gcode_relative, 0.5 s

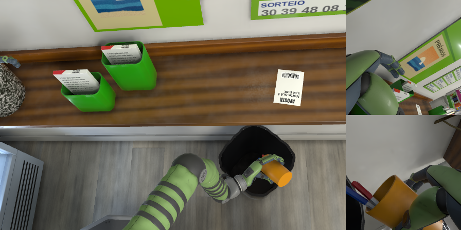R 485 -694 465, 7 -81 -58, 71 -37 60, 81, tips 15 -10 144, 23 85 144, 6 87 144. L 527 22 1235, -11 -99 -10, -99 11 5, 118, tips 15 27 141, 23 -110 144, 6 -110 144. Camera 166 -556 1954, 35 18 -92, 5 -98 -18

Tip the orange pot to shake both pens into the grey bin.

T1 G91 G1 X-4.1 Y-9.0 Z21.7 A-3.9 B6.3 C0.4 S66.4
